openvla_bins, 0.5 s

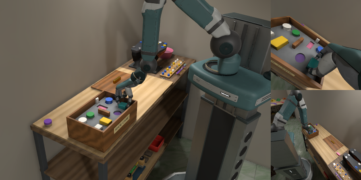R -59 66 1215, -5 95 31, -87 -20 46, 22, tips 15 21 124, 15 71 125, 7 45 63. Base. Camera 774, 4 -87 -50

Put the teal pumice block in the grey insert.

115 110 116 131 121 123 76 128 119 129 127 137 129 128 127 130 128 128 128
